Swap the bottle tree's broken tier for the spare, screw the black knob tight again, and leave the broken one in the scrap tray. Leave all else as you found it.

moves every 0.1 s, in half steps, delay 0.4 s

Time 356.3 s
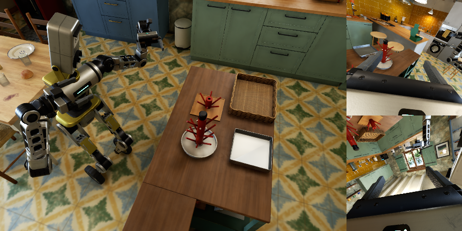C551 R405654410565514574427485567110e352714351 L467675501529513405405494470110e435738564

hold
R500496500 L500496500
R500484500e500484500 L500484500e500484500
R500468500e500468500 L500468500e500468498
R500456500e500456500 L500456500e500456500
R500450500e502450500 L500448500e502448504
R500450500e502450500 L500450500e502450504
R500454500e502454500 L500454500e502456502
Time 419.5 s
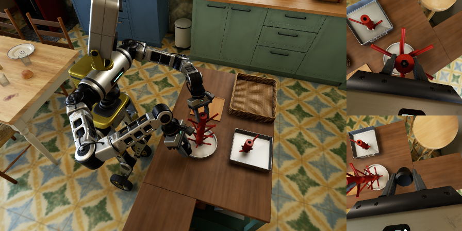C551 R510697359542589483469496405040e424670341 L533721415522589460412500452043e506699503

L498504500500500502500
hold
L502500500500498500500
hold
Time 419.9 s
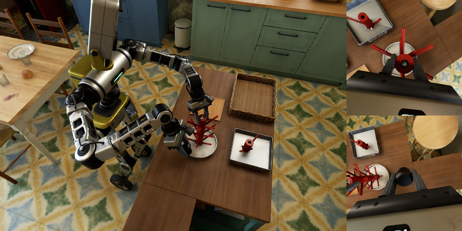C551 R510697359542589483469496405040e424670341 L533724415522589460412500453064e506701503

hold
hold
hold
L498494504
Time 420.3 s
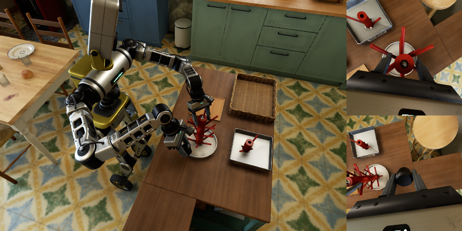C551 R510697359542589483469496405040e424670341 L533724415522589460412500452064e506701503

L496484508
L493472514
R500500502 L491460520
R504500510500498502500 L491450530
R509502524500494506500 L492448542498498500500
R516504545502490510500 L504456558496494498500
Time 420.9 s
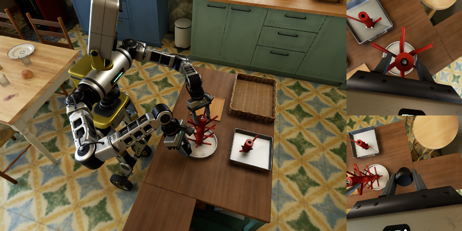C551 R510697359542589483469496405040e424670341 L532720417522589460412500452064e506699504

R524506563503486514500 L513466569494492496500e498500556
R531508579503484518500 L521478579494492496500e491510570
R535508591503480520500 L527488585492490496500
R536508595503480520500 L529490589492488494500
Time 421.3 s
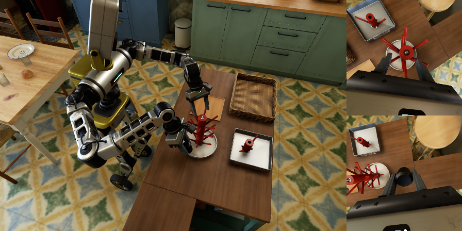C551 R511697364539591485474495404040e428669343 L531710426524588459413500450064e507696511

R534508595503480520500 L531490589492488494500
R534508593503478520500 L531492587492490494500
R534508593503478520500 L529492587490490494500
R535510591501480520500 L525492579492490496500
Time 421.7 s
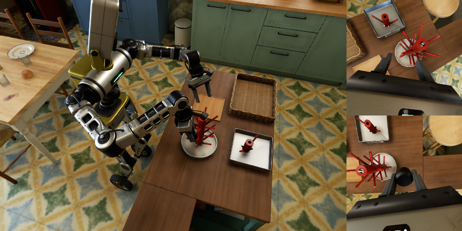C551 R519699383526596492488495401040e443667355 L537706444531584456418501443064e504697528

R533512587501482520500 L523494567494490496500
R527516571503484516500 L516496547496494496500
R522520555504488512500 L511496530498496498500
R515524535502492506500 L505498514
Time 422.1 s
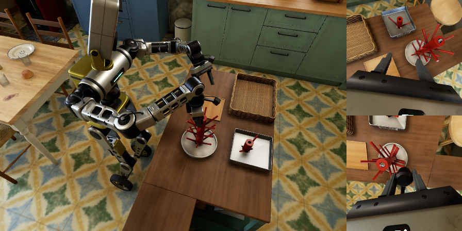C551 R527702406509600498507497400040e457665376 L544704465539579453423500436064e497697546

R507524518500496502500
R504518504
R502510500
R500504500
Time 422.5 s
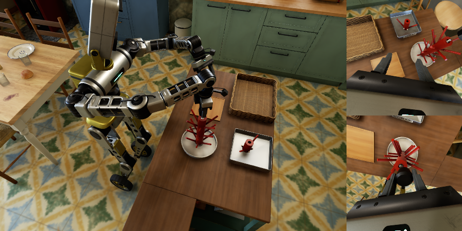C551 R531706417501600500515500401040e464665395 L546703471541578453425500434064e494696552

R500502500500500502500
hold
R500498500
hold
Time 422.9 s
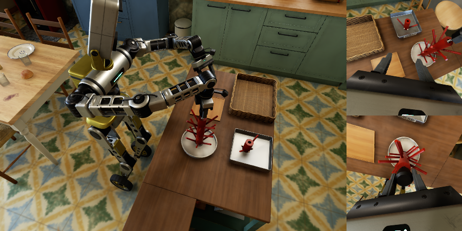C551 R532708417501600500516500401040e464667395 L546704471541578453425500434064e494696552

R500502500
R500506500
R500510500
R500512500
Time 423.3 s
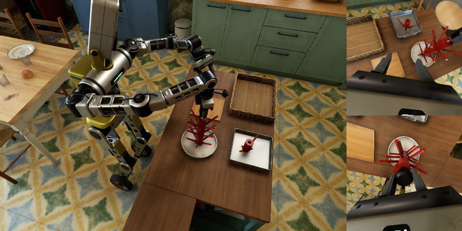C551 R532708417500600500516500401040e464667397 L546704471541578453425500434064e494696552

R500516500
R500518500
R500516500
R500514500
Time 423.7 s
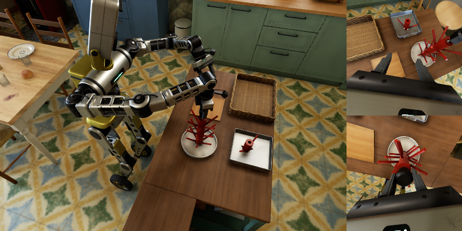C551 R532711417500600500516500401040e464668396 L546704471541578453425500434064e494696552

R500510500
hold
hold
R500504498500546500500
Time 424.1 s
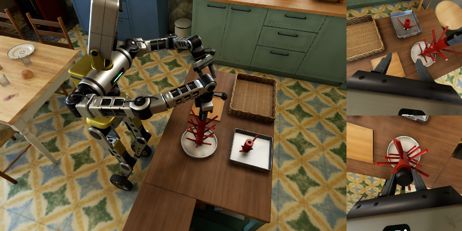C551 R532714417500600500516500401040e464670395 L546704471541578453425500434064e494696552

R500504498500592500500
R500504498500608500500
R498504498500610500500
R498504498500612500500
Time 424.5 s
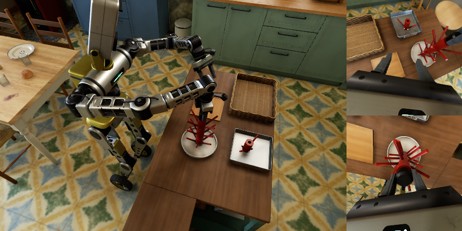C551 R532714417500600500502500400040e464670395 L546704471541578453425500434064e494696552

R498504498500612500500
R498504498500612500500
R498504498500612500500
R498504498500612500500
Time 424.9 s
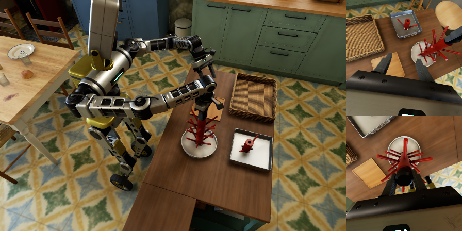C551 R532714418500600500422500438040e464670395 L546704471541578453425500434064e494696552

R498504498500610500500
R498504498500610500500
R498504498500612500500
R496504498500612500500
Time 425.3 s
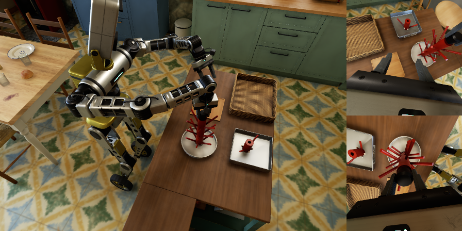C551 R532714418500600500400500506040e464670395 L546704471541578453425500434064e494696552

R496504498500612500500
R496504498500612500500
R496504498500610500500
R496504498500610500500
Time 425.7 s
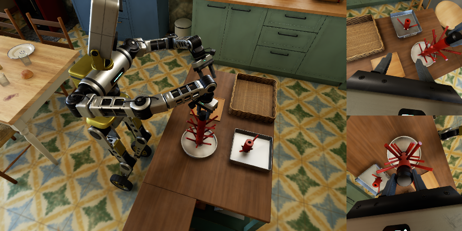C551 R532714418500600501437499578040e464670395 L546704471541578453425500434064e494696552

R496504498500612500500
R496504498500612500500
R498504498500610500500
R498504500500610500500e502510500
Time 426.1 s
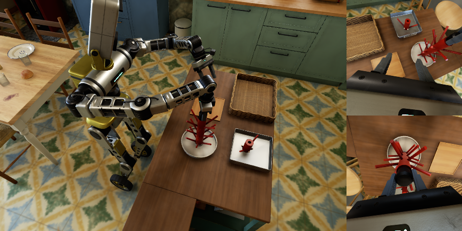C551 R532714417500600501525499597040e464670395 L546704471541578453425500434064e494696552

R496504500500612500500
R496504500500612500500
R498504500500610500500
R498504500500610500500
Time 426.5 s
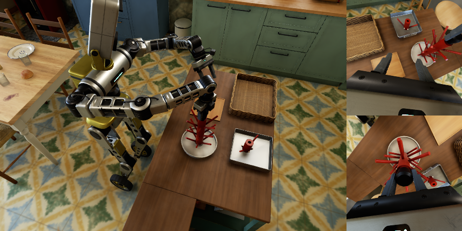C551 R532714417500600500583500556040e464670395 L546704471541578453425500434064e494696552

R498504500500612500500
R498504500500612500500
R498504500500604500500
R498504500500564500500
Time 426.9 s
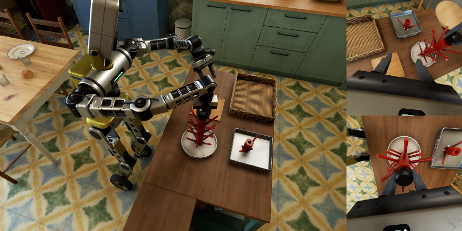C551 R532714417500600500594500466040e464671395 L546704471541578453425500434064e494696552

R498504500500524500500
hold
hold
R498504500500498500514
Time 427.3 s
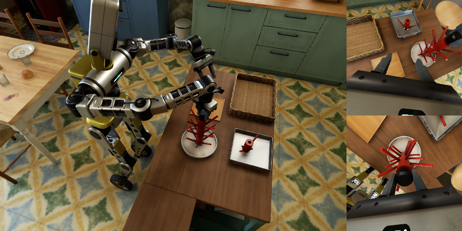C551 R532714417500600500560500420040e464671395 L546704471541578453425500434064e494696552

R498504500500490500500
R500502500500454498500
R502500500500412500500
R502500500500394500500
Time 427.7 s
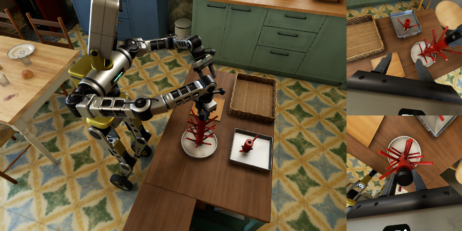C551 R532715417500600500558500419054e464671395 L546704471541578453425500434064e494696552

R500498500500392500500
R500498500498390500500
R500500500498390500500
R500500500500390500500
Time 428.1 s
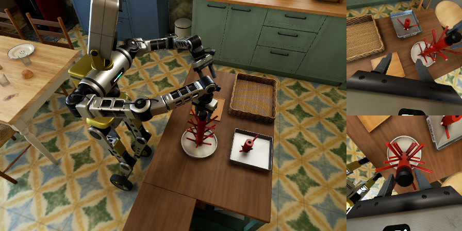C551 R532715417500600500596500471054e464671394 L546704471541578453425500434064e494696552

R500500500500390500500
R500500500500390500500
R500500500500392500500
R500500500500392500500
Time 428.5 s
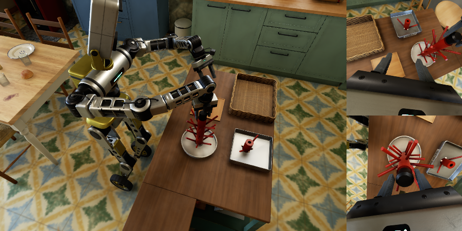C551 R532715417500600500591500542054e464671394 L546704471541578453425500434064e494696552

R500500500500390500500
R500500500500390500500
R500500500500390500500
R500500500498390500500
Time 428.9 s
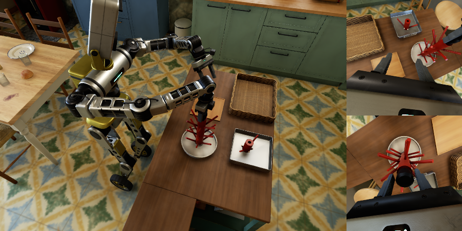C551 R532715417500600500530500595054e464670394 L546704471541578453425500434064e494696552

R500500500498390500500
R500500500500390500500
R500500500500392502500
R500500500500392502500
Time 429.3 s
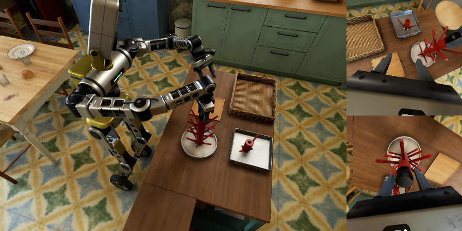C551 R532715417500600500441500580054e464670394 L546704471541578453425500434064e494696552

R500500500500390500500
R500498500500390500500
R500498500500390500500
R500500500500390500500
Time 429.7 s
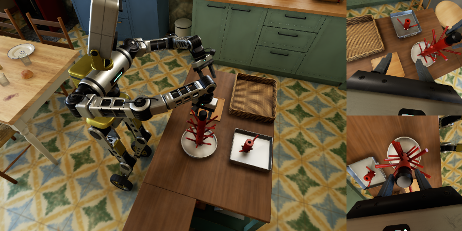C551 R532715417500600500402500521054e464670395 L546704471541578453425500434064e494696552

R500500500500390500500
R500500500500392500500
R500500500498398500478
R500500500498436500500
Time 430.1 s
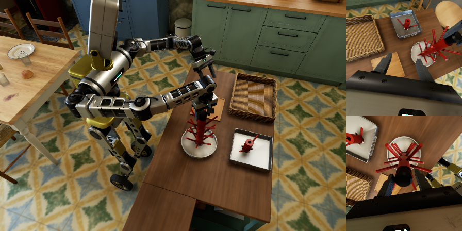C551 R532715417500600500419500442054e464670394 L546704471541578453425500434064e494696552

R502500500500484500500
R500500498500542500500
R500500498500588500500
R500500498500608500500
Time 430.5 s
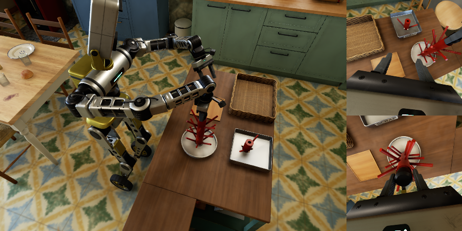C551 R532715418500600500475500403041e464670394 L546704471541578453425500434064e494696552

R500500498500612500490
R500500496500612500500
R500500496500612500500
R498500496500612500500
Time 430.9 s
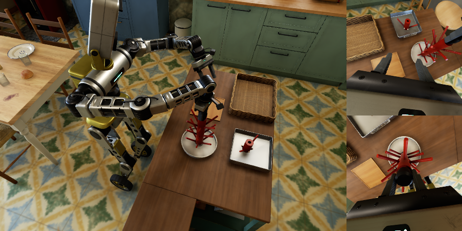C551 R532715418500600500429500429040e464669395 L546704471541578453425500434064e494696552

R498500496500612498500
R498500496500612498500e500508492
R498500496500612498500
R498500496500612498500
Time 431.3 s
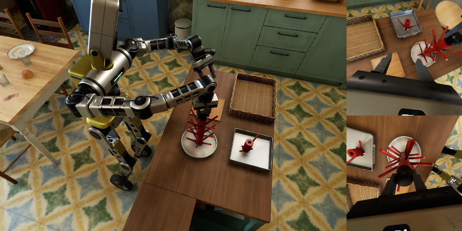C551 R532715418499600500400499505040e464669396 L546704471541578453425500434064e494696552

R498500496500612498500
R496500496500612498500
R496500496500610498500
R496500498500610500500
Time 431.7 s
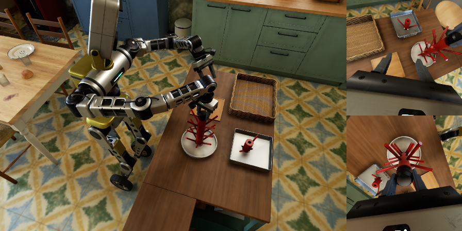C551 R532715418499600500436499577040e465670395 L546704471541578453425500434064e494696552

R498500498500612500500
R496500498500612500500
R496500500500612500500
R496500500500612500500
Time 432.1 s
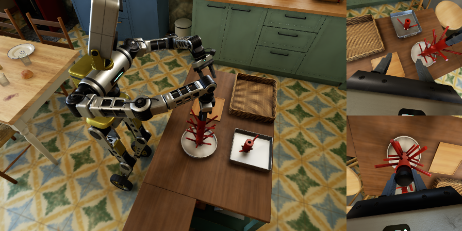C551 R532715417500600501525499597040e464670395 L546704471541578453425500434064e494696552

R496500500500610500500
R496500500500610500500
R496500500500612500500
R498500502500612500500
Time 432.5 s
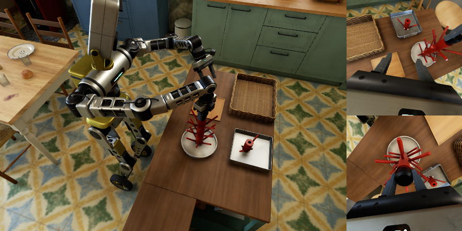C551 R532715417500600501583500555040e464671394 L546704471541578453425500434064e494696552

R498500502500610500500
R498500502500610500500
R498500500500602500500
R500500500500564500500
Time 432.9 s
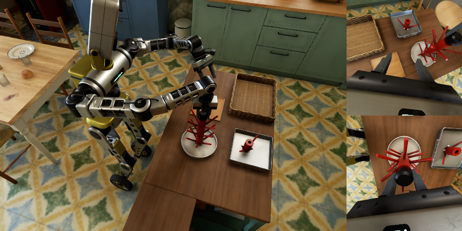C551 R532715417500600500597500475040e464671394 L546704471541578453425500434064e494696552

R500500500
R500500500500504500500
hold
hold
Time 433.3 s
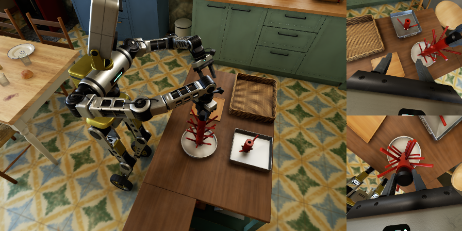C551 R532715417500600500559500420040e464671394 L546704471541578453425500434064e494696552

R500500500500498500514
R500500500500490500500
R500500500500452500500
R500500500500412500500
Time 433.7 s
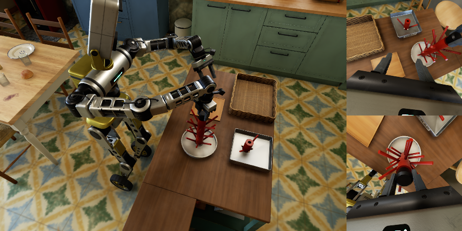C551 R532715417500600500558500419040e464671394 L546704471541578453425500434064e494696552

R500500500498394500500
R500500500498392500500
R500500500500392500500
R500500500500390500500
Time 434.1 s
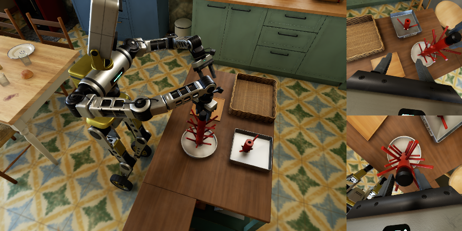C551 R532715417500600500583500444054e464671394 L546704471541578453425500434064e494696552

R500500500500390500500
R500500500500390500500
R500500500500390500500
R500500500500390500500
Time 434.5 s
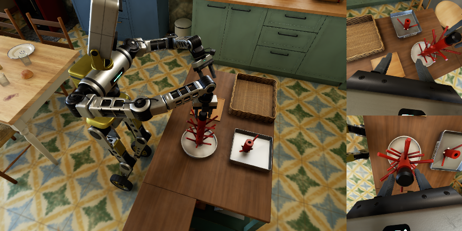C551 R532715417500600500597500523054e464670394 L546704471541578453425500434064e494696552

R500500500500392500500
R500500500498392500500
R500500500498390500500
R500500500500390500500
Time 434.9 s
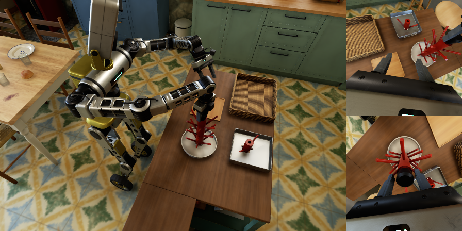C551 R532715417500600501549499587054e464670394 L546704471541578453425500434064e494696552

R500500500500390500500
R500500500500390500500
R500500500500390502500
R502500500500392502500
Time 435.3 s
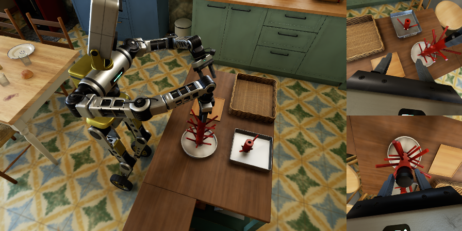C551 R532715417500600500468500595054e464670394 L546704471541578453425500434064e494696552

R502500500500392500500
R500500500500390500500
R500500498500390500500
R500500500500390500500
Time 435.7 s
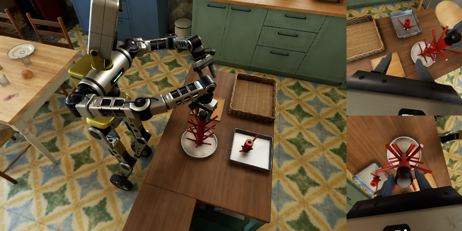C551 R532715417499600500409499541054e464670395 L546704471541578453425500434064e494696552

R500500500500390500500
R500500500500390500500
R500500500500390500500
R500500500500398500478
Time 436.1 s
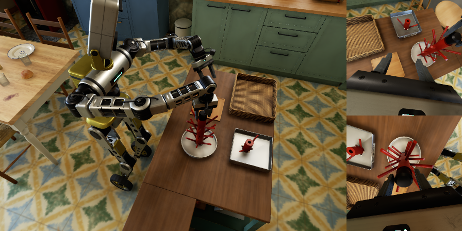C551 R532715417500600500408500460054e464670395 L546704471541578453425500434064e494696552

R500500500500436500500
R498500500498484500500
R498500498500542500500
R498500498500588500500
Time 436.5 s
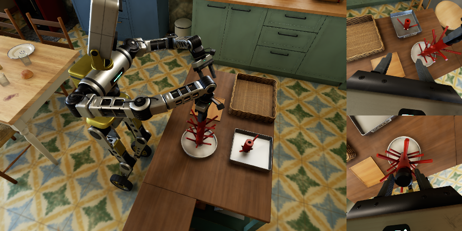C551 R532715417500600500466500406041e464670394 L546704471541578453425500434064e494696552

R498500498500608500500
R498500498500612500500
R498500498500614500500e500508500
R498500498500614500500
